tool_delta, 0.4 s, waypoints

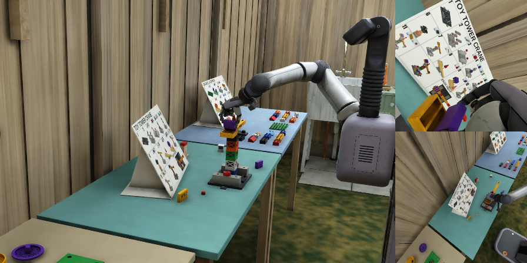R 136 389 1691, 1 95 31, -95 -9 30, 25, tips 13 14 105, 13 65 105, 5 38 53, -8 36 47. Base. Camera 651, 1 25 97, 100 -4 0

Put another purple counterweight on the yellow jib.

R502500504499498500484t501515498i501486498m500500500r500500500 B500500500
